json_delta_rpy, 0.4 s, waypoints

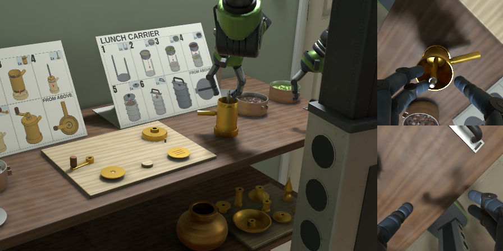R 474 -341 104, -1 0 -100, -56 -83 0, 79, tips 0 -49 146, 12 48 147, -12 48 146. L 535 -57 136, 0 0 -100, 72 69 0, 39, tips 0 29 146, 12 -31 147, -12 -22 147. Base. Camera -805 758 700, 81 -42 -40, -45 -89 4

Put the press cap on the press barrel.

{"right": {"position": {"x": -0.2, "y": 0.2, "z": 0.2}, "rotation": {"roll": -0.1, "pitch": 0.0, "yaw": 0.0}, "thumb": {"thumb_x": 0.0, "thumb_y": -0.3, "thumb_z": 0.0}, "index": {"index_x": 0.0, "index_y": 0.4, "index_z": 0.0}, "middle": {"middle_x": 0.0, "middle_y": 0.3, "middle_z": 0.7}}, "left": {"position": {"x": 7.4, "y": 47.6, "z": 43.8}, "rotation": {"roll": 0.0, "pitch": -0.1, "yaw": 3.5}, "grip": 0.73, "thumb": {"thumb_x": 0.0, "thumb_y": 26.0, "thumb_z": 0.0}, "index": {"index_x": 0.0, "index_y": -22.0, "index_z": 0.0}, "middle": {"middle_x": 0.0, "middle_y": -32.5, "middle_z": -0.8}}, "base": {"forward": 0.1, "left": -0.1, "turn_left": 0.0}}
